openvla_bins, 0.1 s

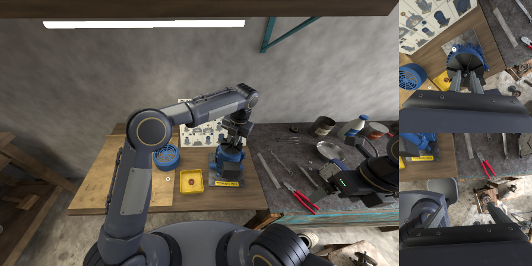R 373 181 383, 0 69 73, 100 -2 2, 104. L 146 36 611, 0 69 72, 82 41 -39, 21. Base. Camera 1575, 0 -69 -73

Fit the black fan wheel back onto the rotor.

128 128 128 128 128 128 241 128 129 130 128 128 128 26 128 128 128
